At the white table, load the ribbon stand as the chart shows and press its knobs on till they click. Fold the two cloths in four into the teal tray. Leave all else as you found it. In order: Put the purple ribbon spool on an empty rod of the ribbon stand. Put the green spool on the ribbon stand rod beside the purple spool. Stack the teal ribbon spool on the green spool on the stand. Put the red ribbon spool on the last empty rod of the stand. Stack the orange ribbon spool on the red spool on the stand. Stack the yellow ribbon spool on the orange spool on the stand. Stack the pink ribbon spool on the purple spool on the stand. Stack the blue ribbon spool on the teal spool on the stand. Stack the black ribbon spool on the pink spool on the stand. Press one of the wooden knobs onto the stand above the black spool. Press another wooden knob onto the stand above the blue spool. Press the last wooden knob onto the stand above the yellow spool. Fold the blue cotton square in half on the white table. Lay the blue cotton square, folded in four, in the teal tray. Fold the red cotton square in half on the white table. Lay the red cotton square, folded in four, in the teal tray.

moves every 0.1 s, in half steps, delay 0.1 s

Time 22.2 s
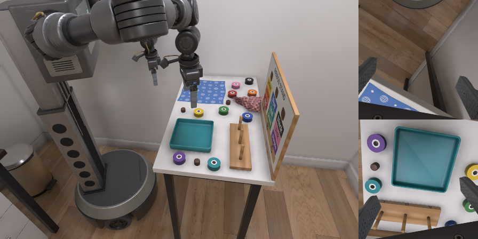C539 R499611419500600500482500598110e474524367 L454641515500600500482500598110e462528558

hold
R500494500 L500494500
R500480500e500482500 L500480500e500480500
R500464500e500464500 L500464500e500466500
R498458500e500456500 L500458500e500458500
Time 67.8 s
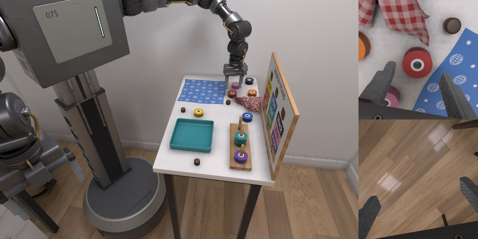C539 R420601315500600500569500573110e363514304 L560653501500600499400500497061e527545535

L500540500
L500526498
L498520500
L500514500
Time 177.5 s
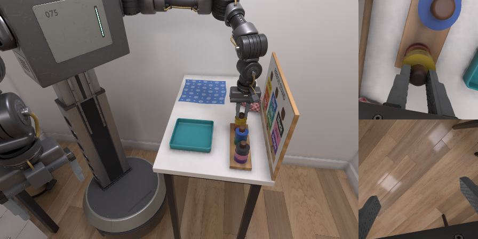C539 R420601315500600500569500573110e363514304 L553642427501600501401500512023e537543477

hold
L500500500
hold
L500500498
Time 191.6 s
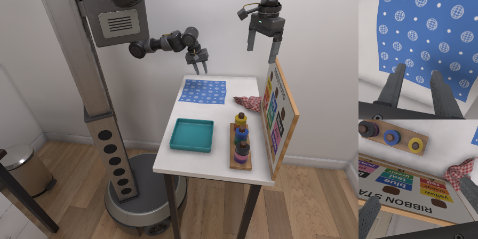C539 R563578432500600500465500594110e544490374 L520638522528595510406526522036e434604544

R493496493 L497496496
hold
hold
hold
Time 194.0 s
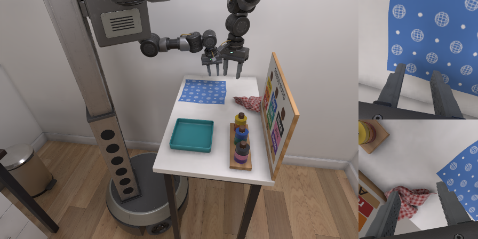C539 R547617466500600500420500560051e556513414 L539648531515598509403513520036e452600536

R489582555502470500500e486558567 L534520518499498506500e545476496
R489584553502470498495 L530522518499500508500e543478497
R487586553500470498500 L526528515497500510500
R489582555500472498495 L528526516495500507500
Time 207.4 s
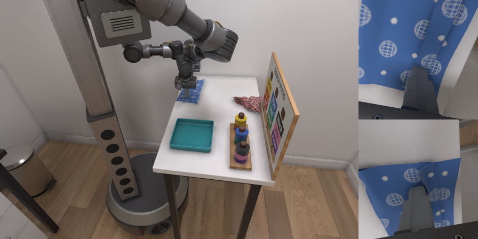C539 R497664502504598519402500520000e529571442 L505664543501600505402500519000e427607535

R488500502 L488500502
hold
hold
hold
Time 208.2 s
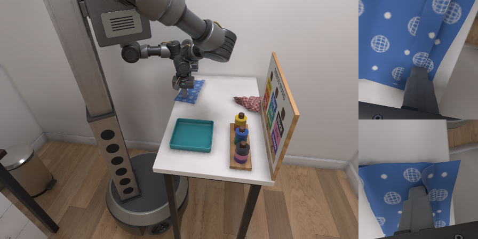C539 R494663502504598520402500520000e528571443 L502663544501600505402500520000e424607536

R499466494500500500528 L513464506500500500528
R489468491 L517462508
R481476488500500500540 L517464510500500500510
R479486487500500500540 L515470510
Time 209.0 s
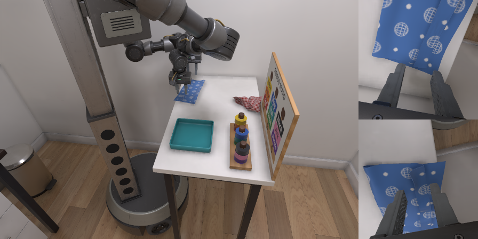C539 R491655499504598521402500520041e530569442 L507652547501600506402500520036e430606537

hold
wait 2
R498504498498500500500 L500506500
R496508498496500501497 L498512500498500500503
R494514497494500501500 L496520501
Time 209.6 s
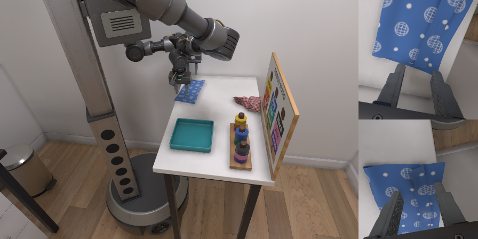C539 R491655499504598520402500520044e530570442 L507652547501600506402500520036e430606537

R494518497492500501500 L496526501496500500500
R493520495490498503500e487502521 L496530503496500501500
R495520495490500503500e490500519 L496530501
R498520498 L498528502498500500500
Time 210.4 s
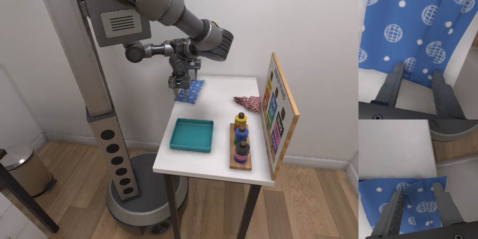C539 R489663498502599512402500519041e526572446 L506663547500600502402500520039e429606534

hold
hold
R500502500 L500502500
R500504500 L500504500
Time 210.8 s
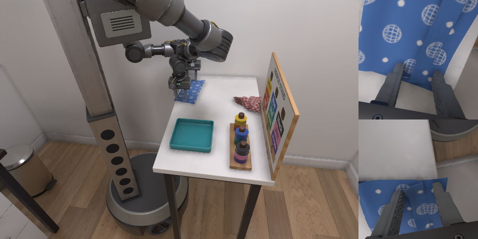C539 R489664498502599512402500519041e526572446 L506664547500600502402500519039e429606534

R498504500
R498502500500500500495 L500500502500500500496
hold
R498500500500500500490 L498500500500500500492
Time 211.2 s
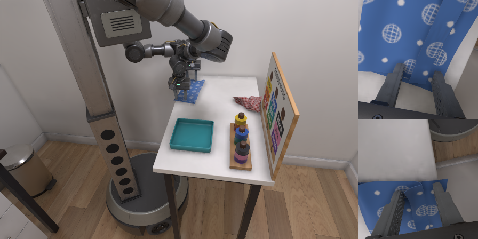C539 R489664498502599512402500519036e525572446 L506665548500600502402500519039e429606534

L496500500
R498500500500500500496 L496500500500500500488
R498500502 L496500501
R498500502500500500495 L496500501500500500495
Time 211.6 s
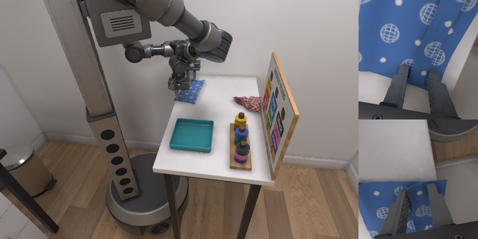C539 R488664498502599512402500519027e525573446 L505665547500600502402500519027e429606534

R498500500 L496500501
R496498500500500500496 L496498500500500500496
hold
R498500502502500500496 L498500500500500500495
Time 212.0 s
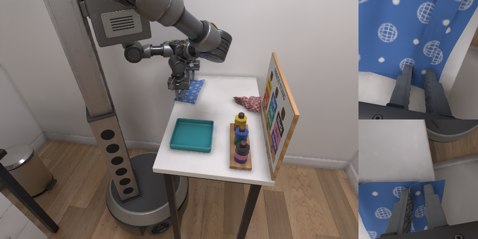C539 R488664498502599512402500519018e525573446 L505664548500600502402500519018e428607534

R498500502 L496500501
R498500500500500500496 L496500501500500500496
R498500500 L496500501
R498500500500500500497 L496500500500500500497
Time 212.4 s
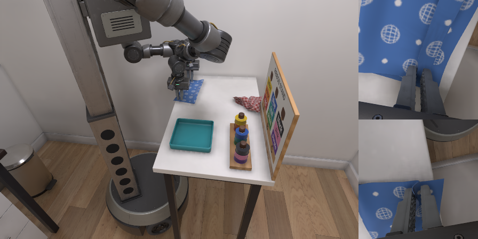C539 R487664498502599512402500519010e525573446 L504664548500600502402500519008e427607534

R496500500 L496500500
L496504500
R498502502 L498504502
R498502502 L498504502
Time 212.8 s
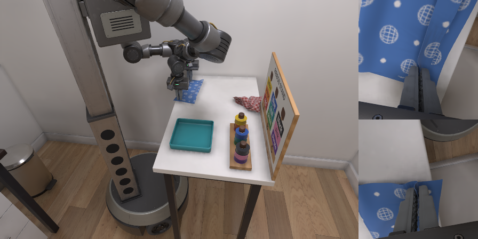C539 R487664498502599512402500519005e524573446 L503664548500600502402500519002e427607534

L498502502
hold
hold
hold
R500498500 L500498500
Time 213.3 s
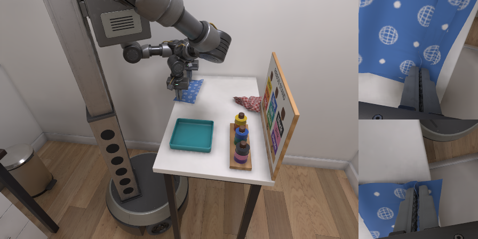C539 R487664498502599512402500519005e524573446 L503664548501600502402500519002e426607534

R500492498 L500492500
R500486498 L502486500
R502482498498500498495 L506480499500500498500
R506480497499502496500 L508478497500500496500
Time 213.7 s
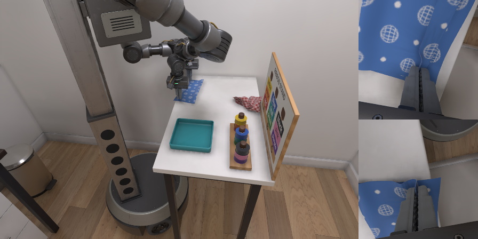C539 R487662498503599512402500519003e525573446 L503662548501600502402500519002e426607534

R506480497500500496500 L510480497501500494500
R508480497501500494500 L510482497501500494500
R510480497501500492500 L512480498501500494500
R510482497501500494500 L515480496501500494500
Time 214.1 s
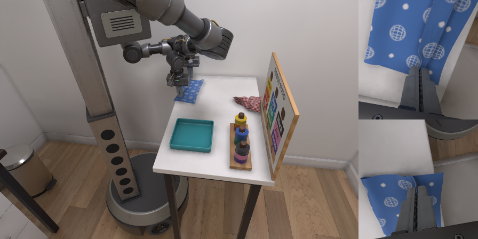C539 R488658497506599512402504520002e526571447 L505658547505600502402504519002e426607534

R513484496501500494500 L515484496501500494500
R515484496501500494500 L515484496501500494500
R515484496501500494500e509484509 L515484496501500494500
R513488496499500494500e508482513 L513486496500500496500
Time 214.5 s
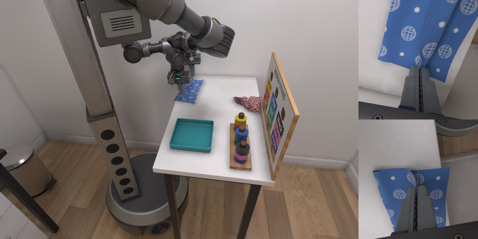C539 R491654497511599513402508520002e527569448 L508654547509600503402508519002e427607534

R508492499e506482513 L508490497500500496500
Re503488508
L502500500
R500500498
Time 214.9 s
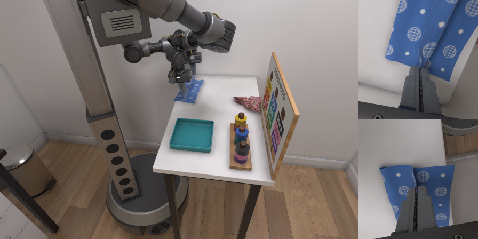C539 R493653496513598512402510520002e529566450 L510653546511599503402510520002e427607534

hold
hold
hold
R498498502502500498500 L496496501500500498500
R494496503505498495500 L494492503502500496500
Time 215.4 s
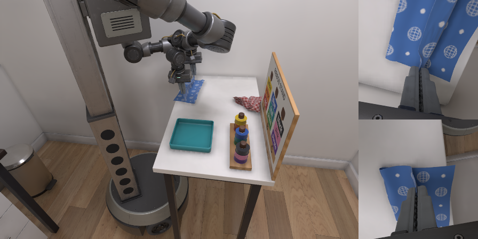C539 R493653496513598513402510520002e529566450 L510653546511599503402510520002e427607534

R489494505505498493500 L489490507503498494500
R487492504507500493500 L485490508503498492500
R485496504507500493500 L483490510505498491500
R485502504505498493500 L483492508505500491500
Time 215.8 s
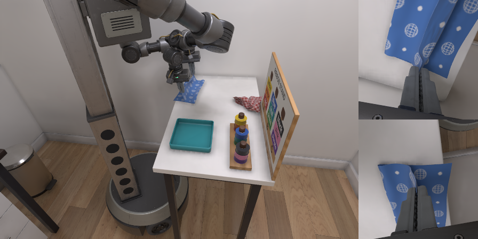C539 R491651497517597516403513520002e527566451 L508651547515599505403514519002e423607534

R487508504505498495500 L487500506503500490500
R491512505505500495500 L487510506501500492500
R492516503504500497500 L489516507501498492500
R492516503504498497500 L489518505501498492500
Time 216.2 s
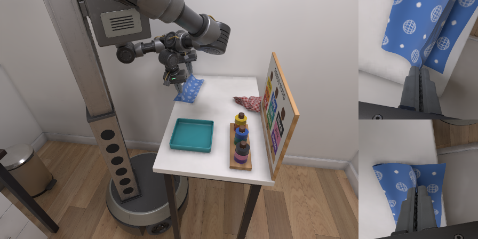C539 R488653498521596520403517519002e525568452 L505651549522597507404520519002e417607535

R491514505504498497500 L487516504501500492500
R491514505 L487516504501500492500
R492514503504500497500 L489518505501500492500
R492514503504500497500 L491520505501500494500
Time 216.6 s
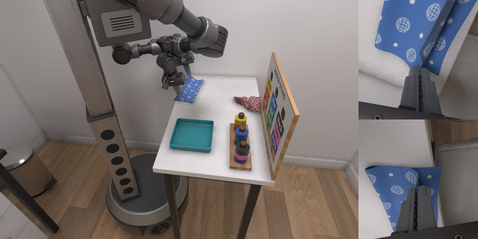C539 R487656499523595523404518519002e523571452 L503654550527596508405526519002e411607533

R492514501504500497500 L494520503501500494500e482500498
R494514501504498497500 L494520503501500494500
R494514501 L494518503
R496510501502500498500 L496512501498500498500
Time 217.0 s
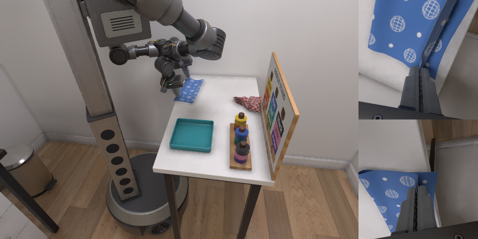C539 R485659500525593526404520519002e521573452 L501659551532595508406530519002e407607531

hold
hold
hold
hold
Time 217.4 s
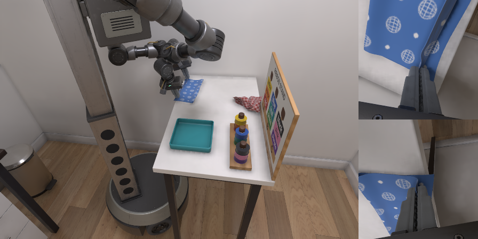C539 R484661500526593527404521519002e520573452 L500660551532594507407531519002e407607529

hold
R500502500501498494500 L498502502501500494500
R500502500503498488500 L496504501499500490500
R498502502504498486500e480522496 L492504501498500488500
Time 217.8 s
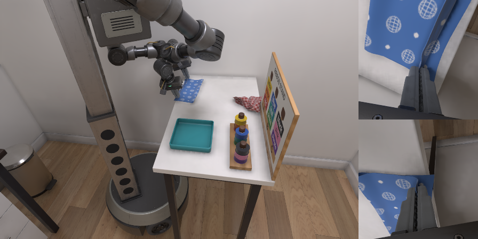C539 R485661500528592528405523519002e520574452 L500661551535593507407533519002e406607529

R496504500504498486500 L492504503498500486500
R498504500504498486500 L494504503500500486500
R498502500506496487500 L494504503500500488500
R498502502506496485500 L494506503498500488500
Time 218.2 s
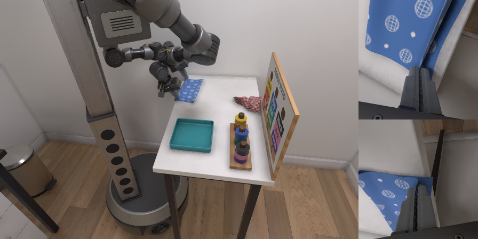C539 R484661500536588531407532518002e516577452 L499661552544590506411542518002e403606522

R498504502504498484500 L494506501498500486500
R498504500504498486500 L496506501498498486500
R498502498503498488510 L494504501498500488507
R498500500503498492507 L496502501497500492500
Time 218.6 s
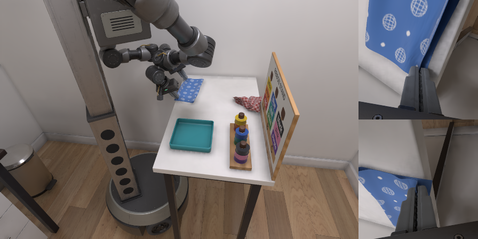C539 R484662500544583535410540517002e512580453 L498663552552585505416551517002e400605518

R496500501500500496513 L498498502499500496512
R494498503500500502500 L496496501
R490496501501500504500 L492496501
R486494500501500506500 L488496502
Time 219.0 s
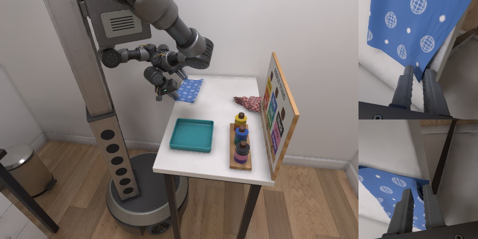C539 R483662501545582535411542517015e510581453 L497662552555584504417554517015e399605518

R484496500501500508500 L486494502
R484492500503500510500 L484492502502500502500
R484488500503500510500 L484490502501500504500
R486484498503500510500 L486482502501500506500
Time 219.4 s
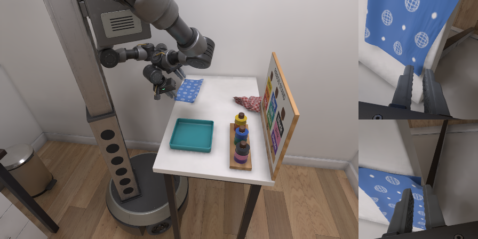C539 R479660501540584537408536518015e511581452 L493661553554584504417552517015e396604517

R490480497502500512500 L488478502501500508500
R496484498 L494484501501500506500
hold
hold
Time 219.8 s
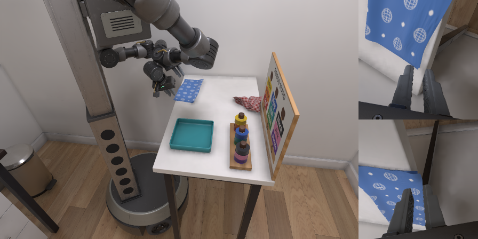C539 R478657500534586538406529518015e514580449 L491657553550586505414549517015e396604517

hold
R504498502498496502503
R508496503494490501507 L500498498500500500503
R514494504492484501500 L501496494
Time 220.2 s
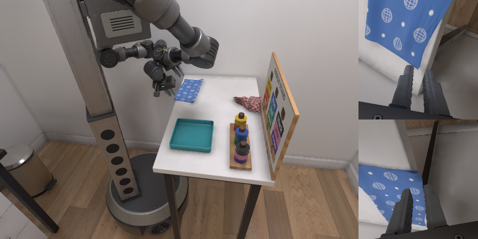C539 R478657500533587538406529516022e515580450 L491657553550586505414549517015e396604517

R518494504490480503506 L499494492502500500506
R523492507485474504500e537458513 L499492492
R525490507481470504507e538460505 L499492490502502502503
R529490508481468504500 L499492490502502502500
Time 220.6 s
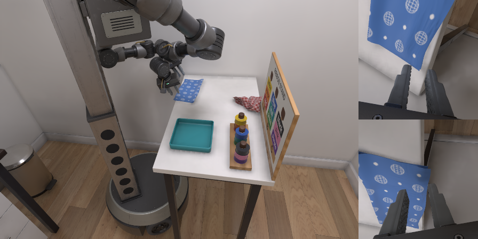C539 R482655502526590534404528498034e521573453 L491656552550586506414548518024e395604516

R529490508481468506507 L499492490504500500503
R529490508483468506500 L499492490504502500500
R529490508483468504500 L499492490
R527494507483468504500 L499492490502502502500
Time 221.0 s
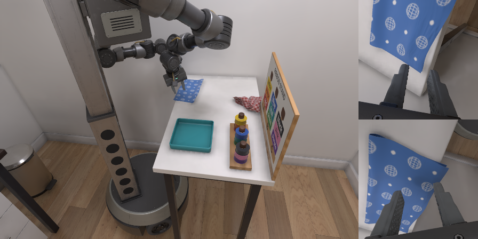C539 R488653503515595527407523472042e528564454 L491654549549587507414547520027e394603516

R527496511483466504500 L500494488502502502504
R527502513486466502500 L500494488504502502500
R529506514488466500503 L500494488504502500500
R529508514488466500500 L500494488504504500500
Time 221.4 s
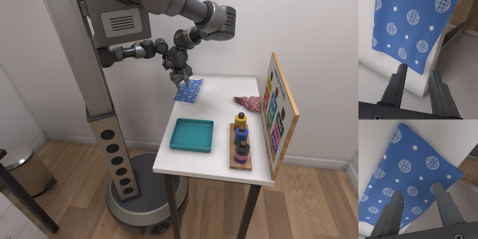C539 R494653505508598519416517448042e531556456 L491653547548587508414545522031e392603516

R527506513488464500500e499492510 L500494488502504502503
R527506513488464502500e497494512 L500494488502504502500
R529506514488466502500e494490517 L501496488502504502500
R529506514488466500500e489492521 L501496490502504502500
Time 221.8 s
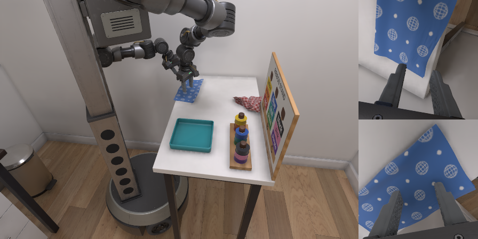C539 R500655508502599511433510427045e531554459 L491652544547588508414544525034e391603517

R527506513488466500500e486500518 L501496492502502502500
R523506511490470501500e486502518 L501498490502502502500
R521506509492476501500e486502514 L501498492502502500503e499500508
R515504508494480499500e487506510 L501498494502502500500e500500504
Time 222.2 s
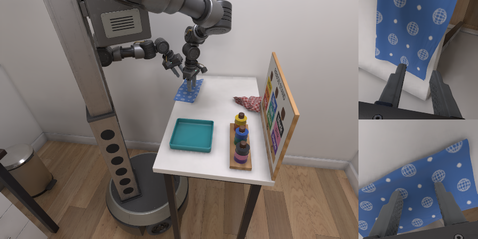C539 R505656511500600503452503413045e528553463 L491651543546588508414542528034e391604520

R509502505496486500500e491504507 L499498494502502500500
Re496504503
R502500500498498500500
R500500500
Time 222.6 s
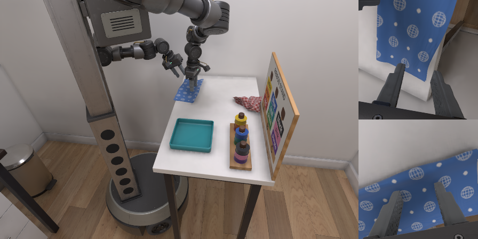C539 R507657512500600500459500409045e527554464 L491651542546588509414542529037e390604521

hold
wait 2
B500500505
B500500519
L500500502 B500500535
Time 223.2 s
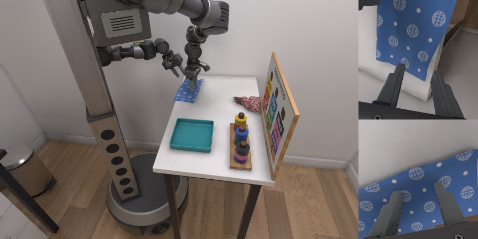C539 R507657512500600500460500409045e526554465 L491651542546588509414542529037e390603521

B500500542
B500500536
B500500521
hold
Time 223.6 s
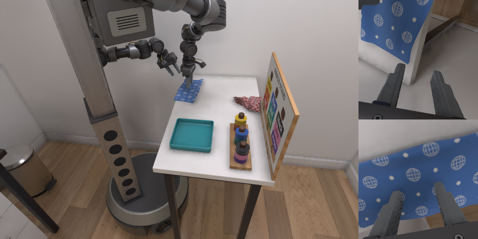C539 R501657521500600500470500405045e526554477 L482651549545588514411542519037e384603517

L502498496
hold
hold
hold
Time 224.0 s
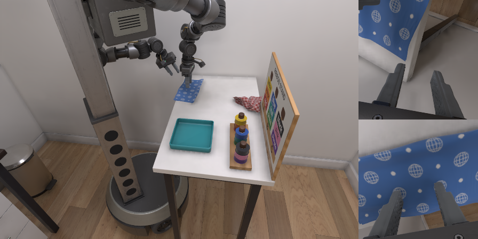C539 R501657522500600500471500404045e525554478 L481651549545588514411542518037e383603517

R500510502
R500518502500502500500
R500522502
R500522502e489522495
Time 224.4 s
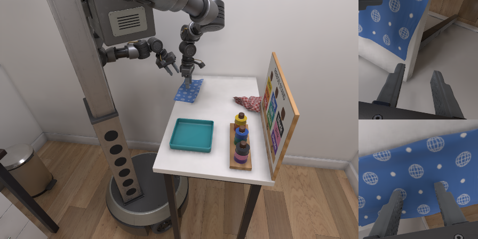C539 R501659522500600500470500405045e524555478 L481651550545588514411542518037e383604517

R500522502e489526493
R500522500e489522493
hold
hold
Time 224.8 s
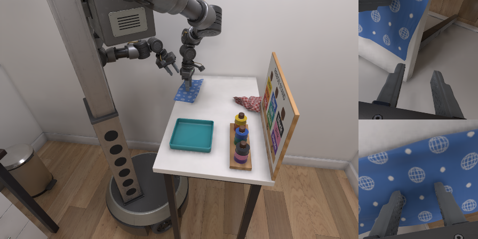C539 R501663523500600500470500405045e522560477 L481651550545588514411542518037e383604517

R500500500
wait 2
R500502500
R500504500
R500506500
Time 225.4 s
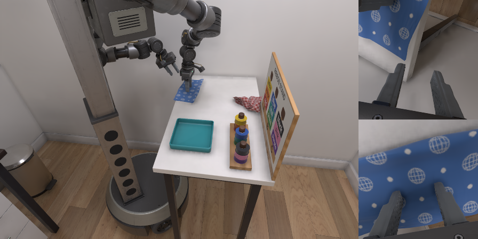C539 R501664523500600500470500405045e521560477 L481651550545588514411542518037e383604517

R500506500
R500506500
R500506500500502500497
hold
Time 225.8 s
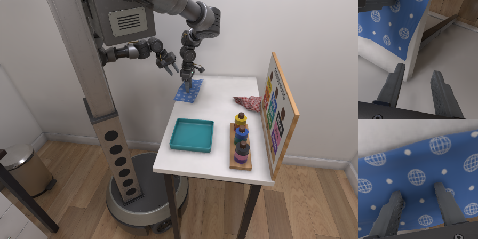C539 R501665523500600500470500405045e521561477 L481651550545588514411542518037e383604517

R500506498500500500494
hold
R500504498500500500496
hold
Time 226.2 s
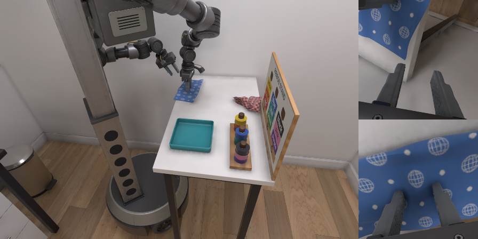C539 R501665523500600500470500405039e521561477 L481651550545588514411542518037e383603517

R500506498500500500495
hold
R500506500500500500495
hold
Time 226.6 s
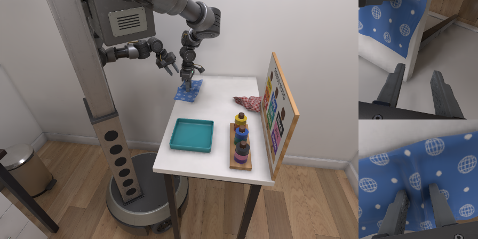C539 R501665523500600500470500405030e521561477 L481651550545588514411542518037e383604517

R500504500500500500496
hold
R500506498500500500495
hold
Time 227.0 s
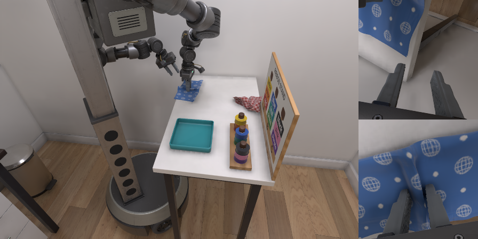C539 R501665523500600500470500405022e521561477 L481651550545588514411542518037e383604517

R500504498500500500495
hold
R500506500500500500497
hold
